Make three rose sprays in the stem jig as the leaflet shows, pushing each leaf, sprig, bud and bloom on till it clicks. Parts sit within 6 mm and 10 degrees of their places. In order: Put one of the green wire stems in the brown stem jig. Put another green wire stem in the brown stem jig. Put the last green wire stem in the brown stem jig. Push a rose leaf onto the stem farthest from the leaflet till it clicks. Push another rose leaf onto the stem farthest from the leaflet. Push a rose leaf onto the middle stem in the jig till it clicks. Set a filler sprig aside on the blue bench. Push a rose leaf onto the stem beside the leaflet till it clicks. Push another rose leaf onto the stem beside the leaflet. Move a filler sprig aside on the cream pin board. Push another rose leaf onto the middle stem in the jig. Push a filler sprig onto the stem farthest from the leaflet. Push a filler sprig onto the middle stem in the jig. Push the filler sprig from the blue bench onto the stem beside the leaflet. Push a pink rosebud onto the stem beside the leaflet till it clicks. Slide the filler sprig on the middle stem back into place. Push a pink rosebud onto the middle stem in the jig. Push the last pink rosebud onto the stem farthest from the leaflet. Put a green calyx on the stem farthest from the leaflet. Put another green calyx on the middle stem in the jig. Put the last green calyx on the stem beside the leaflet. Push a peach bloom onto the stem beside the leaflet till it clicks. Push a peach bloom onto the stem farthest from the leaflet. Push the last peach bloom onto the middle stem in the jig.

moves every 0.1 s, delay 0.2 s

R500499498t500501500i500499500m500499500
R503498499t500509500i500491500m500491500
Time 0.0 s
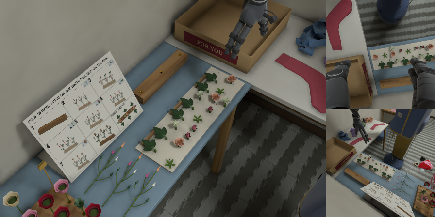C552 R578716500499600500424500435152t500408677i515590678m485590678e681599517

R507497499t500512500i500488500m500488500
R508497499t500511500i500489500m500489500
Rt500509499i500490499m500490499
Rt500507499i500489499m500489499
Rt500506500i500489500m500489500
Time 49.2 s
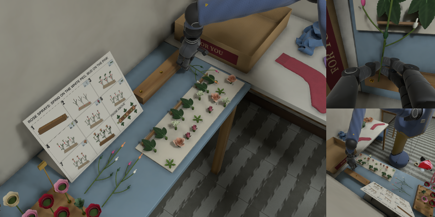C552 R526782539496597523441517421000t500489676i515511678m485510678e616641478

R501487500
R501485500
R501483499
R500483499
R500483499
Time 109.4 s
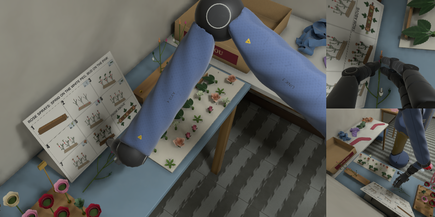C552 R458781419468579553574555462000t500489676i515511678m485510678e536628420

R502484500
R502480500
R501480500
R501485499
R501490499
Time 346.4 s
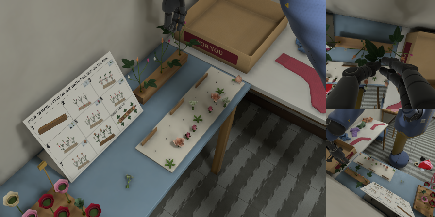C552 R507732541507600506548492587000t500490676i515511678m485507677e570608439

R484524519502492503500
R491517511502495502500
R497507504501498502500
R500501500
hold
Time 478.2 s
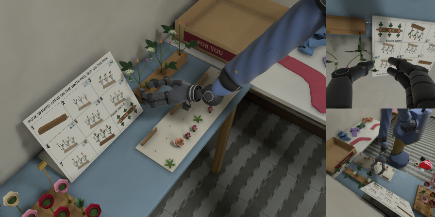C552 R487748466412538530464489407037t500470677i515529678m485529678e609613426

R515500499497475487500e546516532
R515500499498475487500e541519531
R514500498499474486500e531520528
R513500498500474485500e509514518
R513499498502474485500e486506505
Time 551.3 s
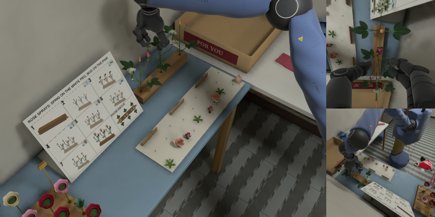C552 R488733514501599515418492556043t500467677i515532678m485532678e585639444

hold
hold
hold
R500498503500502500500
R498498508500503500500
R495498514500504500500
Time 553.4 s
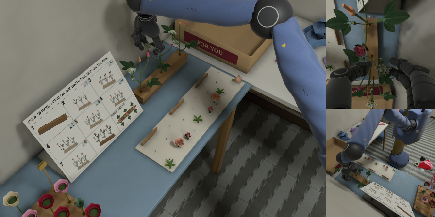C552 R484747523503599515423492563043t500467677i515532678m485532678e577650448

hold
R500498499t500506500i500495500m500496500
hold
R500499498t500506500i500495500m500496500
R500499498t500506500i500495500m500496500
Rt500506500i500495500m500496500
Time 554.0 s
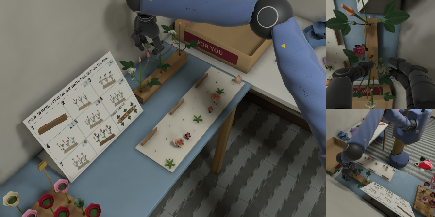C552 R484747523503599515423492563033t500472677i515527678m485528678e577651448

Rt500506500i500495500m500496500
Rt500506500i500495500m500496500
Rt500506500i500495500m500496500
Rt500506500i500495500m500496500
Rt500506500i500495500m500496500
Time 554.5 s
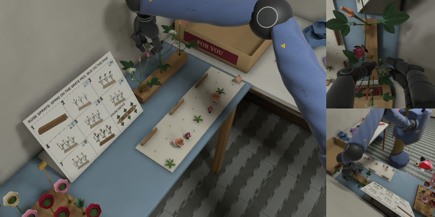C552 R484747523503599515423492563018t500481677i515520678m485523678e577651448

Rt500506500i500495500m500496500
Rt500506500i500495500m500496500
Rt500506500i500495500m500496500
Ri500495500m500496501
Rt500500499i500499499m500496500
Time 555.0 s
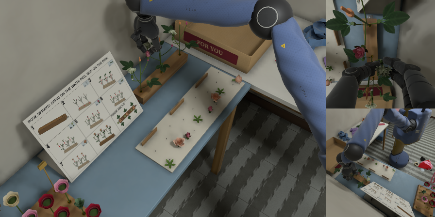C552 R484747523503599515423492563003t500490677i515514679m485517678e577651448

Rm500495500
Rm500494500
Rm500495500
Rm500495500
Rt500502499i500498499m500499499
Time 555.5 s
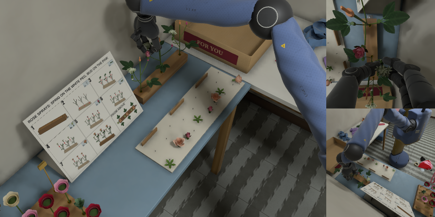C552 R484747523503599515423492563001t500489677i515514678m485510678e577651448

Rt500504498i500497499m500499498
Rm500500499
Rt500504499m500499500
Ri500497499
Rm500499500
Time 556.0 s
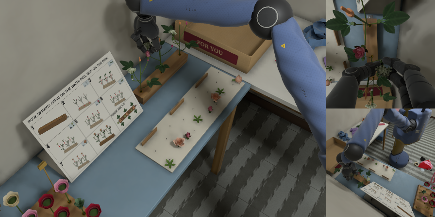C552 R484747523503599515423492563000t500490676i515514678m485509677e577651448

Ri500496499
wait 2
R501497499
R501495499
R502494499
R502495499
R502496499
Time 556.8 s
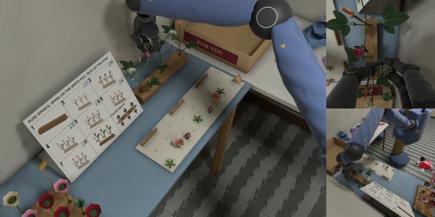C552 R483746523503599515423492563000t500490676i515513678m485508677e576650448

hold
hold
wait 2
R501499499
R501501499
R502502496501498500500
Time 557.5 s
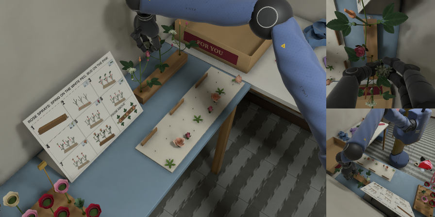C552 R483746523503599515423492563000t500490676i515513678m485508677e576650447

R503501494500497500500
R505499490500495500500
R506499488500493500500e507496501
R507498487500491500500
R508498488500491500500
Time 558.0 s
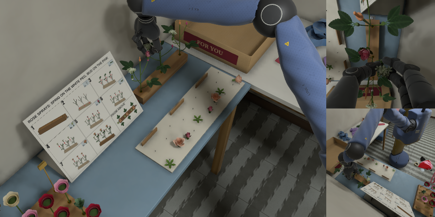C552 R485747520502599516419492558000t500490676i515514678m485508677e581648448

R508498489499491500500
R509498490499492500500
R508498492500494500500m500497499
R506497494500496500500
R504497496500498500500
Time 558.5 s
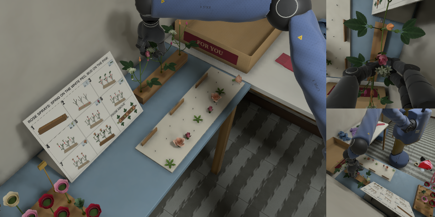C552 R488747515499599516411492545000t500490676i515513678m485509678e589644450

R502498499500499500500
hold
hold
hold
Rt500501500i500498500m500499500
Rt500501500i500499500m500499500
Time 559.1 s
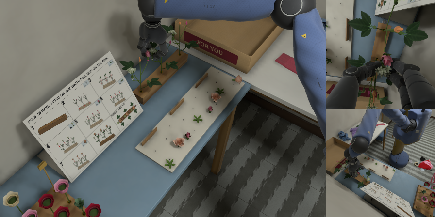C552 R489747514499599515410492543000t500490677i515513678m485509678e590643450

Rt500498500i500502500m500502500
Rt500497500i500503500m500503500
Rt500496500i500505500m500504500
Rt500491500i500509500m500509500
Rt500483500i500515500m500516500
Rt500482500i500515500m500518500
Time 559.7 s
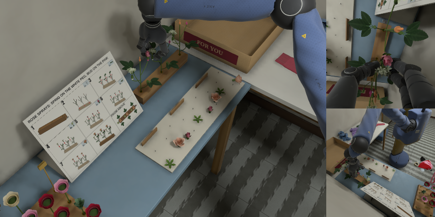C552 R489747514499599516410492543008t500485677i515518678m485513678e590643450

Ri500509500
Ri500504500
hold
hold
Rm500501500
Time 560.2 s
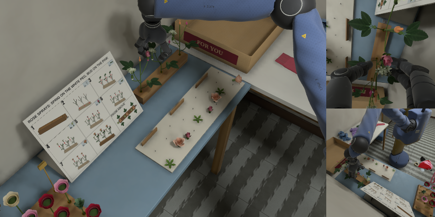C552 R489747514499599516410492543042t500467677i515531678m485531678e590643450

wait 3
R501496499
R501494499
R501489499
R501483499
R501475499
R502469499
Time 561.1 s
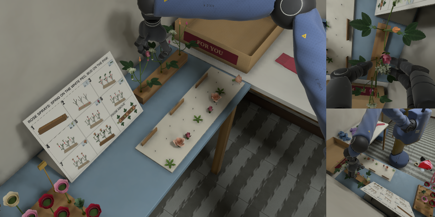C552 R489742514499599516410492543042t500467677i515531678m485531678e590642449

R505468497500496500500
R511469493500490500500
R521476488500483500500e522479491
R530486483500476500500e538477494
R535496479500470500500e547482500
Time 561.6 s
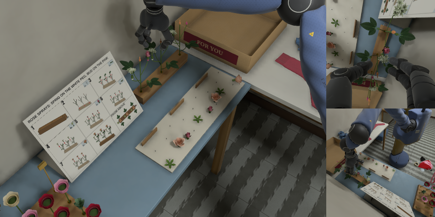C552 R493729512497599516405492530042t500467677i515531678m485532678e596633444

R536504479500468501500e549489505
R535509480500468501500
R535513478500468500500
R536516478500468500500
R536517478500467501500
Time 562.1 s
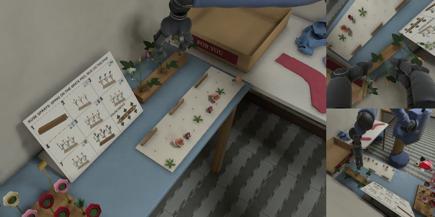C552 R510732501487598512404491474042t500467677i515531678m485532678e624624444

R535518480500466501500
R534519480500466501500e533501501
R533522480500466501500e529501501
R533524480499466501500e528505504
R532526481499467501500e532519516
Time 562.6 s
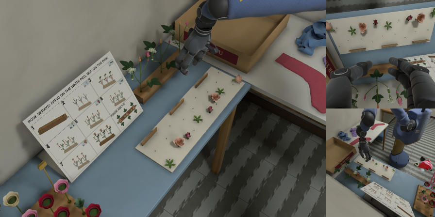C552 R528743491481598504438491422042t500467677i515531678m485532678e646623444

R531528483499466502500e536535528
R528529484499466502500e535544534
R526530484500467501500e529548535
R523532484500467501500e519540528
R520533486499468501500e504522516
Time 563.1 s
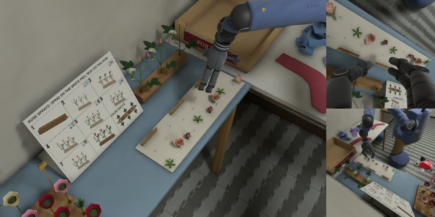C552 R544759482479597491494489401042t500467677i515531678m485532678e665640457

R516530488499472500500e494508508
R512523491500479500500
R507514495500487500500
R503506498500494500500
hold
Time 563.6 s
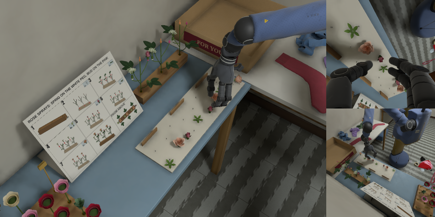C552 R552773477484597481538489408042t500467677i515531678m485532678e666645460

hold
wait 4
R499499498
R498499498
R499499499
hold
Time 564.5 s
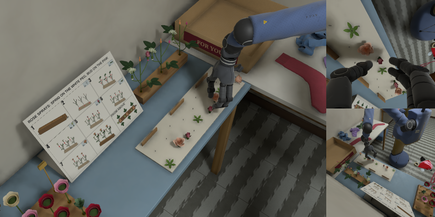C552 R552773477484597481539489408042t500467677i515531678m485532678e665645461

hold
R497500498t500505500i500496500m500497500
R494503496i500495500m500496500
R492509495i500495500m500496500
R491514495i500499500m500499500
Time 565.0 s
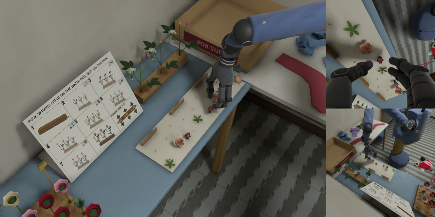C552 R550775476484597481539489408035t500471677i515528678m485529678e664646461

R493515496t500504499i500497499m500498500
R496515497t500501500i500499500m500500501
R499510498m500498500
R501506498
Rt500499500
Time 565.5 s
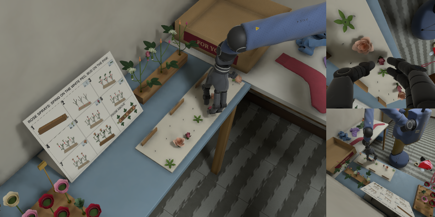C552 R547782475484597481539489408031t500474676i515526678m485527678e660650465

hold
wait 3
Rt500505500i500495500m500496500
R500499500
Rt500505500i500495500m500496500
Rt500505500i500495500m500496500
